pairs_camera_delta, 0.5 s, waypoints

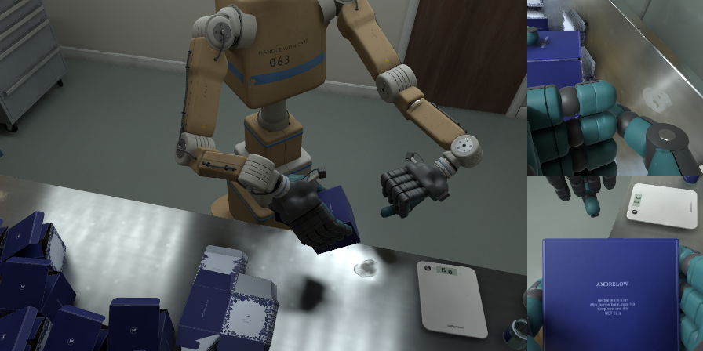R 176 110 1159, 73 44 53, 5 74 -67, 120, tips 0 -79 180, 43 67 183, 14 67 183, -14 67 183, -43 67 183. L 364 100 1232, -75 63 22, 57 43 70, 0, tips 0 0 181, 43 -9 145, 14 -9 145, -14 -9 145, -43 -9 145. Camera 1125, 0 -70 -72

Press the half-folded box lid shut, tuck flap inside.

R: position x=-110 y=+8 z=-21 rotation rx=+4.7 ry=+15.9 rz=+21.9 grip=-15 thumb thumb_x=+0 thumb_y=+3 thumb_z=+1 index index_x=+0 index_y=-1 index_z=+0 middle middle_x=+0 middle_y=-1 middle_z=+0 ring ring_x=+0 ring_y=-1 ring_z=+0 little little_x=+0 little_y=-2 little_z=+0 | L: position x=+16 y=-6 z=+0 thumb thumb_x=+0 thumb_y=+0 thumb_z=+0 index index_x=+0 index_y=+0 index_z=-1 middle middle_x=+0 middle_y=-1 middle_z=+0 ring ring_x=+0 ring_y=-1 ring_z=+0 little little_x=+0 little_y=+0 little_z=+0
